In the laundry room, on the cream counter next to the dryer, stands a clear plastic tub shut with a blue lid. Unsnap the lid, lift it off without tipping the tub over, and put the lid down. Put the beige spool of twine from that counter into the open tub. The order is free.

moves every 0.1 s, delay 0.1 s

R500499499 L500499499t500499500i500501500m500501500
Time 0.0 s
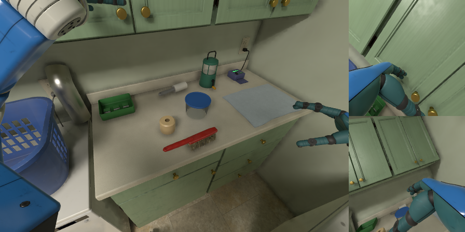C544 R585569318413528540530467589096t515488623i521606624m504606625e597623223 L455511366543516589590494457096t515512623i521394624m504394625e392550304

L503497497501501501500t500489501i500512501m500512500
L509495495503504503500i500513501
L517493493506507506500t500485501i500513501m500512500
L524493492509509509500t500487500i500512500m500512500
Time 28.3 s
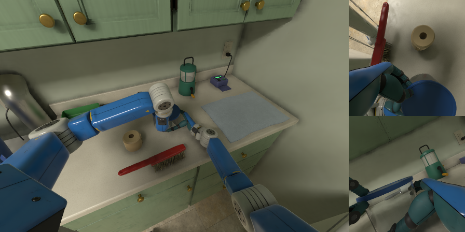C544 R495636387404525515509475596096t522480620i521611621m505605626e557613279 L489618370507558581505418558007t514460623i521439625m504437625e418583313

Rt488530504 L502490499t504485494i500515494m500508497
Rt486529504i501472506 L502490499i500516494
Rt491530503i501467505m500479499 Lt503485494i499516494m500508497
Rt494540503i500463504
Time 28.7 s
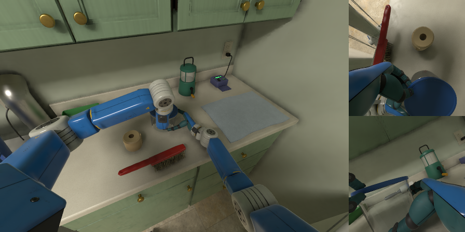C544 R496637387405526516509475596060t510508625i522582627m505585626e557613279 L489615370507558582504418557005t516460623i521441625m504440624e418581314

Rt506540497i499472496m499482497 L500500499500500501500t502483493
Rt506496499i500508498m499502500
Ri500515499 L501499498
hold
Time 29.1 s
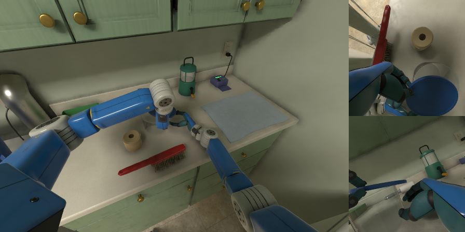C544 R496637387405526516509474596046t515519625i521578626m504581625e556613278 L489615370506557582505418557004t516460623i520441625m504441624e418581314

L501498499
L500498499
Rt500492500i500508500m500507500 L500497499502500500500
Rt500481500i500519500m500519500 L500493500507500499500
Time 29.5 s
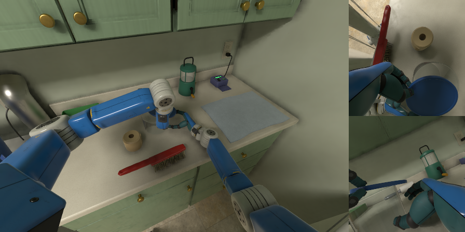C544 R496637387405526516509474596062t515508624i521585626m504585625e556613278 L489615370506557582505418557004t516460623i520441625m504441624e418581314

Rt500473495i500529493m500528496 L501488501512500499500
Rt500471491i500534484m500536486 L501484501514500498500
Rt500474486i500525484 L501482500515500498500
Rt498483489i500515489m500515489 L501480500515500499500t501482493m501504499
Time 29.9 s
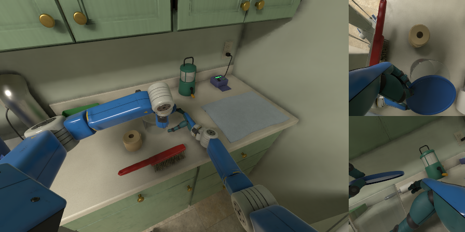C544 R496637387405526516509474596096t515472615i521624612m504625614e556613279 L489608371507539592503408539004t516460623i520441625m504441624e415581313

Rm500505495 L500480500515500499500
Rt500497496 L500482500512500499500
L501487499509500499500
hold
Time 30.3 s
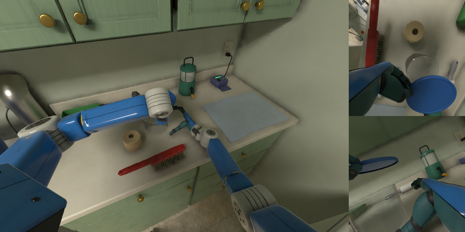C544 R496637387405526516509474596096t515467609i521627610m504627611e556613279 L489602372508524597502403524005t516460623i520441625m505441624e413580312

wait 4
L500498499
hold
L500499499
hold
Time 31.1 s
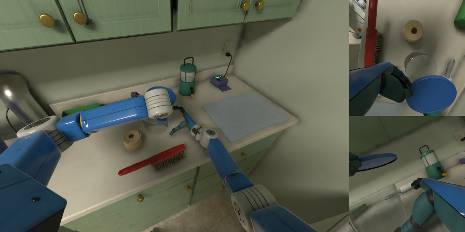C544 R496637387405526516509474596096t515467609i521627610m504627611e556613279 L489602372508524597502403524005t516460623i520441625m505441624e413580312

hold
hold
L492499495500502500500t500483493i500513495
L481501491500505499500t500486494i500511496m500503499
L467502487499508499500t500488495i500510496m500502499
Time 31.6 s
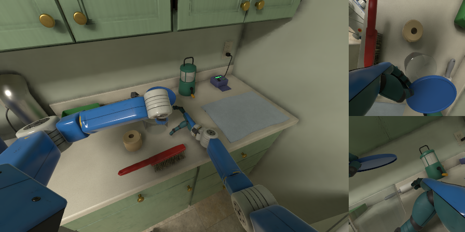C544 R496637387405525516509474596096t515467609i521627610m504627611e556613278 L487602371510524597502403524005t515460623i521441625m505441624e408579309

L458504484499510498500t500489496i500509497
L452505481499511498500t500489496
R499498498499500500500 L450505480499512498500t501490496i499507497
R494498497496498500500 L451504481499513498500m500502499
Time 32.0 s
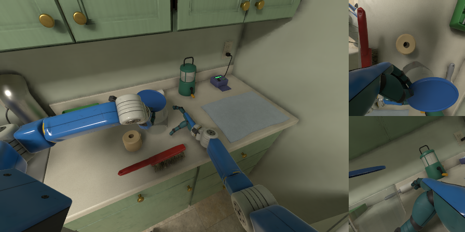C544 R496637387405526516509474596096t515467609i521627610m504627611e557613279 L471604365523525594503403525005t514461623i522442625m504440624e387572292

R488499496492496501500e506491510 L452505481499513498500i499506498
R484499496489494501500e505487514 L452506481499512498500
R484500496488494501500e501487515 L452506481499512497500t501490497m500502500
R484499497491495501500e496489512 L452506481499513497500
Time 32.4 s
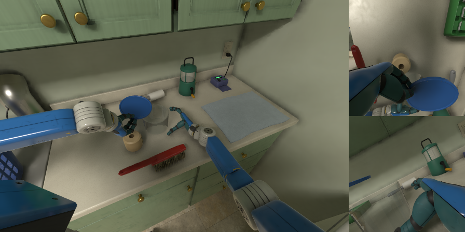C544 R491638386404526507503486599096t515467609i521627610m504627610e559609283 L452608357540526588504404526005t514461623i521441625m504440624e373550271

R487499497494497501500 L454506482499513498500
R491499498 L463504486499510498500
R495498499499499500500 L472502490500507499500
R496498499 L479502491500506499500
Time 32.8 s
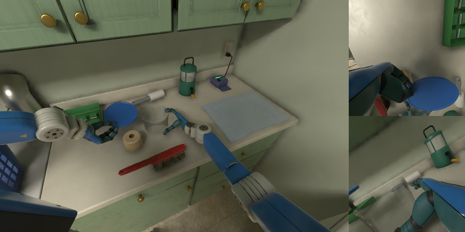C544 R485638385403525501499493600096t515467609i521627610m504627610e557607285 L435610351554525580505404527005t514461624i521441625m504440625e375526262

R496499498 L479503491500505499500
R496499498 L477503491500506499500
R496498498 L476502490500506499500
R495497498 L476502490500507499500t502490497i499508498m500503499
